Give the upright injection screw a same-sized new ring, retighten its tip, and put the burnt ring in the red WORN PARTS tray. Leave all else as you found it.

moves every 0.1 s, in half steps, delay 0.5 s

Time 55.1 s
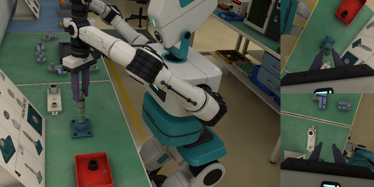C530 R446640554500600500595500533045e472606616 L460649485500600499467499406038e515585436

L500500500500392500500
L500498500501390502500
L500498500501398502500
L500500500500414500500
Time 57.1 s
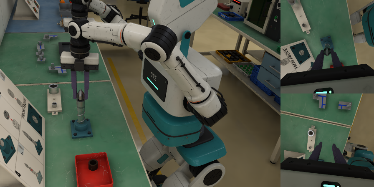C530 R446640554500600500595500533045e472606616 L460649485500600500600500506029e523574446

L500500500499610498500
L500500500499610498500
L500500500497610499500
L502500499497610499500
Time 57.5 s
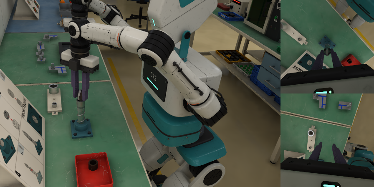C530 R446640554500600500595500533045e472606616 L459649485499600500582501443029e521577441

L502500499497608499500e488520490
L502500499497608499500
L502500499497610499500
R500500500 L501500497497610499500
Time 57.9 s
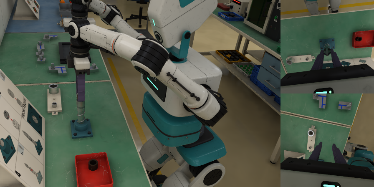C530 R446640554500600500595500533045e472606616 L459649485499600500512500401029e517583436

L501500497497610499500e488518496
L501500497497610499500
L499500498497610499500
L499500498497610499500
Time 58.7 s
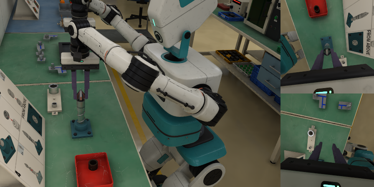C530 R446640554500600500595500533045e472606616 L460649485500600501400500497029e511593431

L497500499498600501500
L497500499498584501500
L497500499498558501500
L497500499498528501500
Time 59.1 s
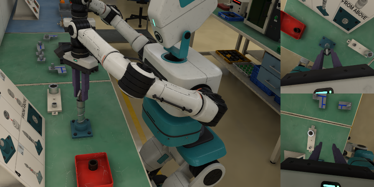C530 R446640554500600500595500533045e472606616 L460649485500600501431499572029e509597430

hold
hold
L497500499498498501510
L497500499498498501509
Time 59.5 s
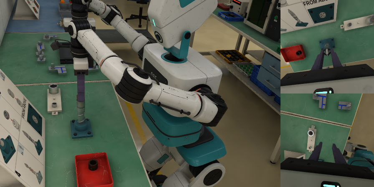C530 R446640554500600500595500533045e472606616 L460649485500600501486499599029e508601430

hold
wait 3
L501500502498494501500
L501500502500470500500
L501500502500440500500e507486502
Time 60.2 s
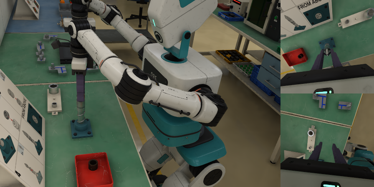C530 R446640554500600500595500533045e472606616 L460649485500600500490499599035e508601430

L500500500500414500500
L500500500501398502500
L500500500501392502500
L500500500500390500500
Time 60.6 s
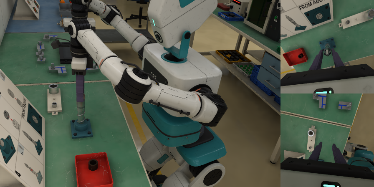C530 R446640554500600500595500533045e472606616 L460649485499600499485500599038e508600430

L498500501501390502500e512476504
L500500500501390502500
L502500499503390501500
L500500500503390501500
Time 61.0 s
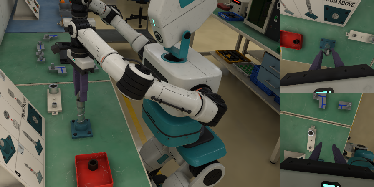C530 R446640554500600500595500533045e472606616 L460649485499600499427500568038e509596431

L499500498501392502500
L500498500500392500500e513474512
L501500502500390500500
L500500500501390502500
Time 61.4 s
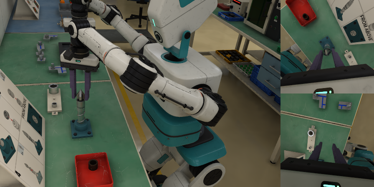C530 R446640554500600500595500533045e472606616 L460649485500600499400500491038e512592432

L500500500501390502500
L500500500501390502500
L500500500500390500500e516474520
L500500500500390500500
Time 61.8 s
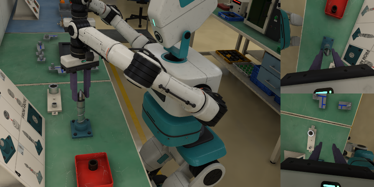C530 R446640554500600500595500533045e472606616 L460649485500600500439500420038e514587434

L500498500501390502500
L500500500501392502500
L500500500500392500500
L500500500500394500500
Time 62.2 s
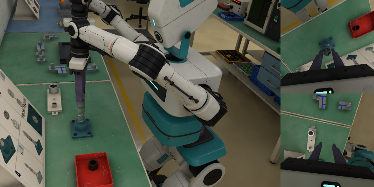C530 R446640554500600500595500533045e472606616 L460650485500600500518500402038e517582437

L500500500500406500500e517478528
L500500500500426500500
L500498500500458500500
L500500500500486500500
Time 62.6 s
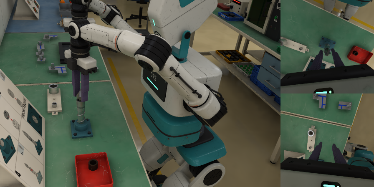C530 R446640554500600500595500533045e472606616 L460649485500600500585500447038e521577441

hold
L499500498500502500462
hold
L500500500500500500500
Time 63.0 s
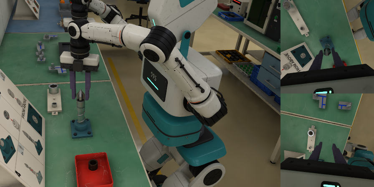C530 R446640554500600500595500533045e472606616 L460649485500600500600500508038e523574446

hold
hold
hold
L498500501500506500500
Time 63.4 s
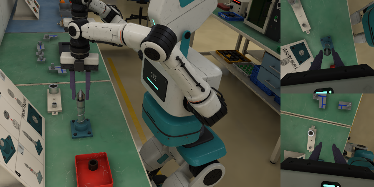C530 R446640554500600500595500533045e472606616 L459649485500600500599500510038e523574446

L500500500500530500500
L500500500500558500500
L500500500500586500500
L500500500500602500500
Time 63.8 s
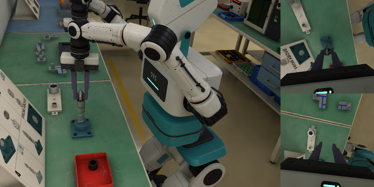C530 R446640554500600500595500533045e472606616 L460649485500600500599500511029e523574446

L500500500500608500500
L500500500499610498500
L500500500499610498500e485522484
L500500500499610498500
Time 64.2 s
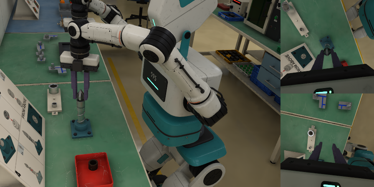C530 R446640554500600500595500533045e472606616 L460649485500600500598500480029e521576443

L500500500499610498500
L502500499497610499500
L502500499497608499500
L502500499497610499500
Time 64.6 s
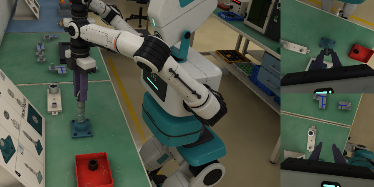C530 R446640554500600500595500533045e472606616 L459649485499600500542500409029e518581438

L502500499497610499500e488518496
L501500497497610499500
L499500498497610499500
L499500498497610499500
